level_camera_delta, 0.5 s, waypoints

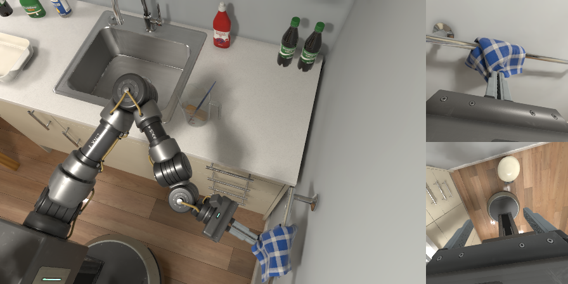R -228 791 -125, 0 100 0, -31 0 -95, 110. L 83 818 106, 85 17 -49, -50 0 -87, 3. Camera 1960, -2 90 43, 100 2 0

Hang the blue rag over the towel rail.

R500500500 L507515498500500499498
